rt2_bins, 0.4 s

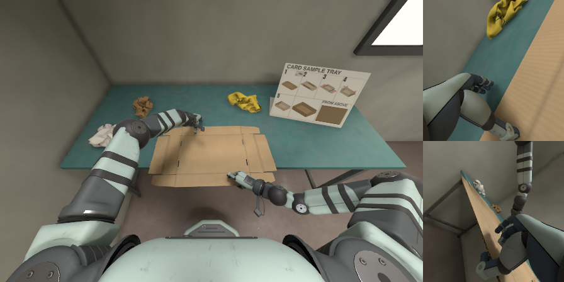R 349 -97 820, 29 41 -87, 51 70 50, 28, tips 13 11 90, 13 68 91, 5 36 63, -9 34 55. L 689 78 816, 8 -3 -100, -95 29 -8, 81, tips 13 11 102, 18 -89 104, 3 -90 106, -11 -90 102. Base. Head 0 55. Camera 124 -1 1466, 57 0 -82, 0 -100 0

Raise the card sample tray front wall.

0 127 128 114 131 127 128 167 128 128 128 128 128 128 128 128 128 128 128 128 128 128 128 128 128 128 0 128 128 128 128 128 128 128 128 128 128 128 128 128 128 128 128 128
